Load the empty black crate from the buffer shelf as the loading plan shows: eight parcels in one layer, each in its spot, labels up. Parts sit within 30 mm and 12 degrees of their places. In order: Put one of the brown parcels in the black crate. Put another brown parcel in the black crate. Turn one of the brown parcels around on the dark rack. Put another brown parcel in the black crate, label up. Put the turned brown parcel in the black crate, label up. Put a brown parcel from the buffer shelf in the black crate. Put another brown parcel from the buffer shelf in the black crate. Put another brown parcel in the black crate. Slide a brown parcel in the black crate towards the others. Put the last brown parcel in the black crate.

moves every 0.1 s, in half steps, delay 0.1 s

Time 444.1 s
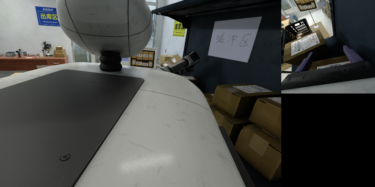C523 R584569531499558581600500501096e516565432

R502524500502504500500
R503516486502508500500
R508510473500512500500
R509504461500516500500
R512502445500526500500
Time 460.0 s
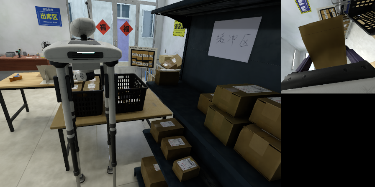C523 R369541689560518578489598486098e309614617

R545532518496486499500
R566546525494482501500
R575554529491480502500
R577556530491478502500e523494534
R577558530492478500500e530490540
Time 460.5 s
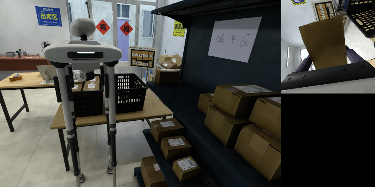C523 R381551694549523584490597479097e311613620

R580558528492478500500e533488544
R580556528492478500500e540482550
R580556528491478502500e549478556
R579558530491478502500e557476558
R578558528491478502500e561478557
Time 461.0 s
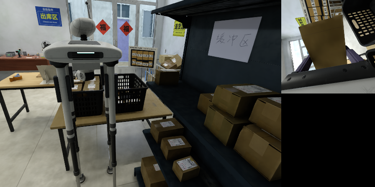C523 R402567703530532590495595468098e321609633

R578556528492478500500e569478557
R578556528492478500500
R580558526491478502500e571452549
R580558526491478502500
R578554526491478502500e568404534
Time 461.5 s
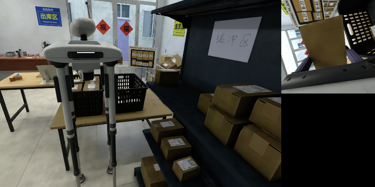C523 R425585712507541591502591458098e343599651

R578556526491478502500e572380524
R574554525491476502500e589398522
R578558526489478502500e606434522
R578554528491478502500e616460520
R578556526491476502500e620480515
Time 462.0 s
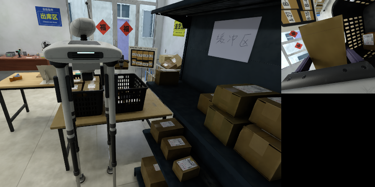C523 R446601720487550586510586451098e369577657

R575558523492478500500e619500510
R554570516496486501500e587522507
R529588509498492502500
R509600504
R500604500
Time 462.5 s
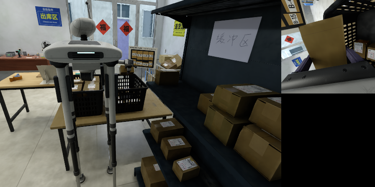C523 R460621725474555580517584448098e388584660

R498604498
R500602498
R500602498
R500600500
R498582498
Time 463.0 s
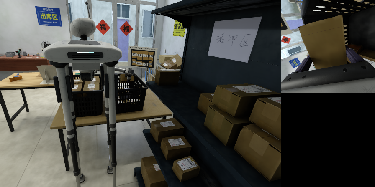C523 R461647725475555580517584448098e390596660

R500560498e517514498
R500530498e515492499
Re508492500
hold
hold
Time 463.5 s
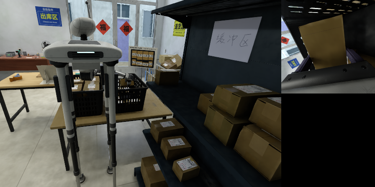C523 R461662724475555580517584448098e392600660

R502512511
R505528522
R506548520
R503560513
R501570504
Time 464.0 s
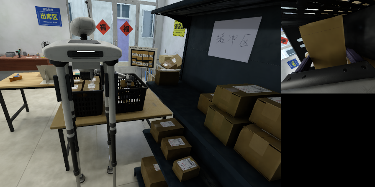C523 R461670728474555580517583448098e396606659

R502574500e528522492
R500570498e530520492
R500562498
R498552498
R500538500
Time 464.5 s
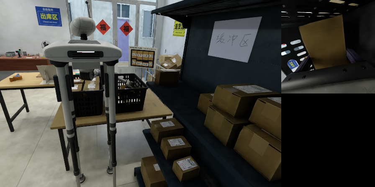C523 R461687729474555580517584448098e401612657

R500524500
R500516498
R500506498
hold
hold
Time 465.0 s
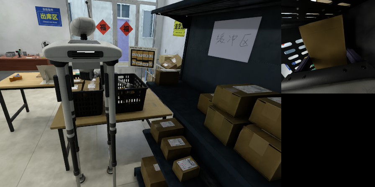C523 R461694729475555580517584448098e403617655

R500500500500500502513
hold
hold
hold
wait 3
R498508502
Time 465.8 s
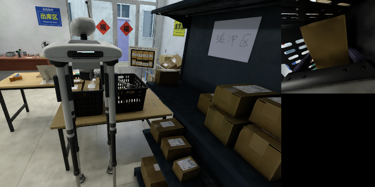C523 R461695729474555580517584448110e404617655

R498514502
R502510490
R508504475
R511502470
R510502472
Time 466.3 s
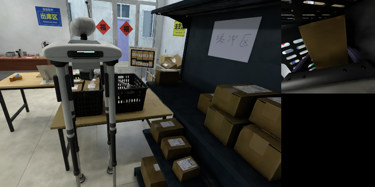C523 R462697725474555580516584448110e404618655

R508498475
R507496479
R506492481
R506492483
R505494487
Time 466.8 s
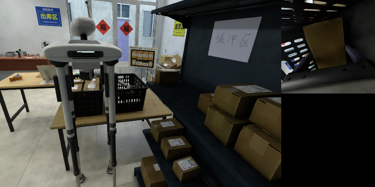C523 R465696719474555580516584448110e404617655

R502496490
hold
R500500498
hold
hold
R506504508
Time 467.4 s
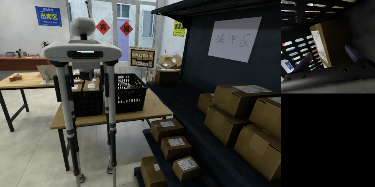C523 R465695718474555580517584448110e404617655

R511508517
R504506526
R493502531
R488500534
R487500538
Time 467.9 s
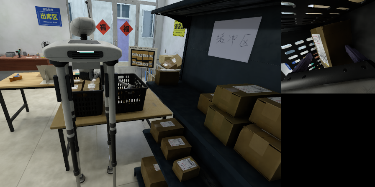C523 R465696725474555580517584448110e406618654

R487500538
R488500536
R489500530
R493500521
R497498512
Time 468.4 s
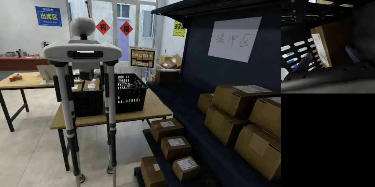C523 R462696733474555579516584448110e406619654

hold
hold
hold
R502484490
R506464481
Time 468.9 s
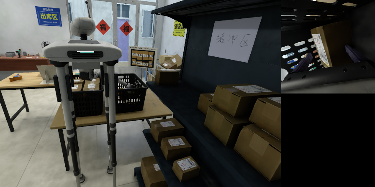C523 R462695733474555580516584448110e406618654

R505434485
R503408495
R500394500
R500394500
R500394502
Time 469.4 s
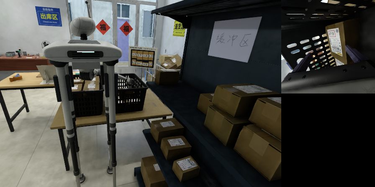C523 R463671731475555580516584448110e399603659

R499394504
R499394506
R496394507
R496394509
R498394508498500498500
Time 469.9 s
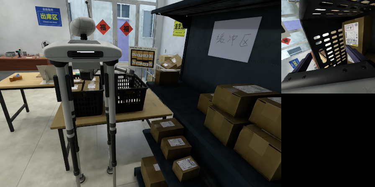C523 R462643732474555580516584448110e394587659

R500396498498498491500
R501398488498498483460
R501400476497498475460
R501402467495496468460
R502404462493496466500
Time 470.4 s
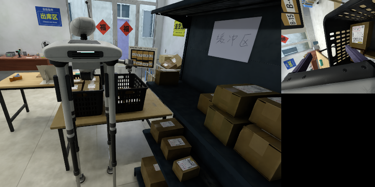C523 R462615728484561578532578446096e386574658

R502404462493496466464
R505404460494496464500
R505404460494496464500
R504404462494496464500
R504404462494496464500
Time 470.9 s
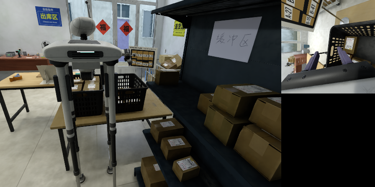C523 R464589717503567574558559444060e376566655

R505402460496496464500
R502402462496496464500
R502402462494496464500e485484493
R504402462494496464500e491486494
R506402462494496464500e495484493
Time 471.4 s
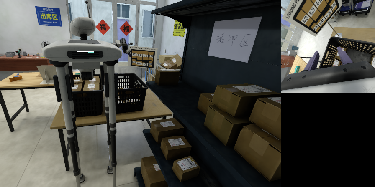C523 R465562707523566571576533444060e371561653

R505402460494496464500e495482493
R503400460494496464500e498480491
R502402464495496466500e500482492
R503418470496498472500
R503440478497498479500
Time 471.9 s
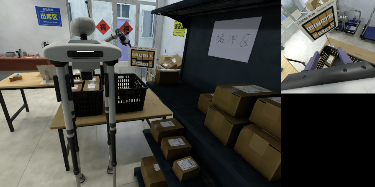C523 R466536697541559569584505446060e370556651

R503468488499498487500
hold
hold
hold
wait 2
B497500499
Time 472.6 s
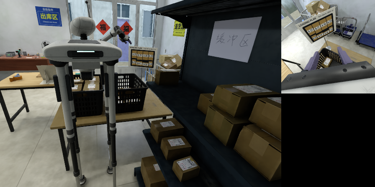C523 R466532695543557569585500447060e371554650

B492499496
B487498494
B482498491
B477497489
B471497487
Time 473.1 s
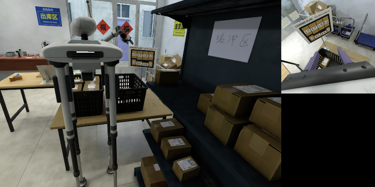C523 R474532687545557568583500444060e378555644

B466496484
B462496482
B458495480
B453495478
B449495475
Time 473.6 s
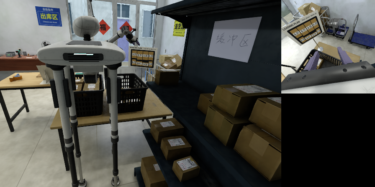C523 R493532665549557565580500440060e392554631

B445495474
B442494472
B439494471
B436493469
B433493468
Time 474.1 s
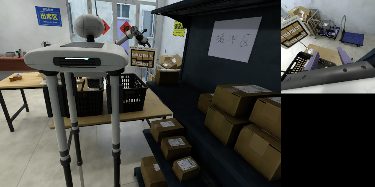C523 R525532623557557559572500431060e422555598

B431493467
B429493467
B427493466
B426493465
B426493464
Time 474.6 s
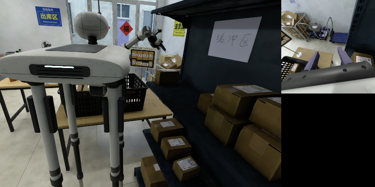C523 R553532571564557552563500422060e448554559

B426493464
B426493465
B426493465
B426493465
B427494465
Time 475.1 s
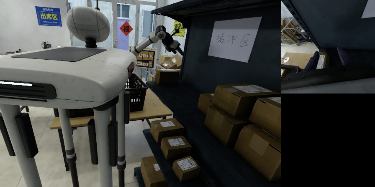C523 R576532514570557543552500414060e471554516

B429494466
B432493468
B434493469
B437494470
B440494471
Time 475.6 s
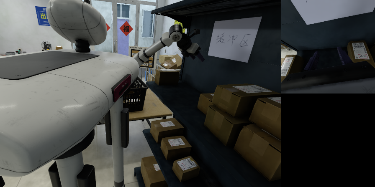C523 R590532459575557534541500409060e485554475

B443494473
B446494474
B450495476
B454495478
B459495481
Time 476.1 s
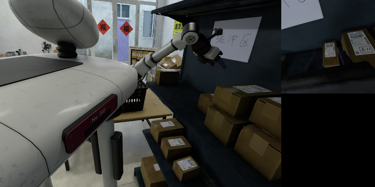C523 R596532416577557527532500405060e494554442

B464496483
B468497485
B473497487
B478497489
B484498492
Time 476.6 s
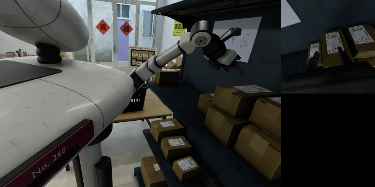C523 R598532391579557522527500404060e497554422

B489499495
B494499497
hold
hold
hold
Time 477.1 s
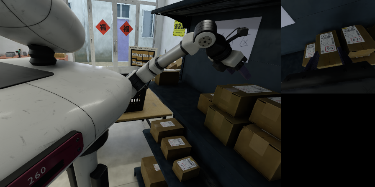C523 R598532387579557522526500403060e497554418

hold
hold
hold
hold
R523506507
R548510515
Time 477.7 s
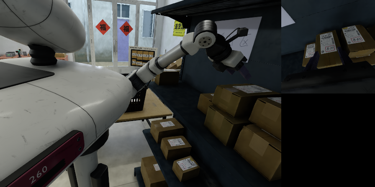C523 R599532387579557521526500403060e498555418

R571516520
R583518525
R586518526
R586518526
R586520526
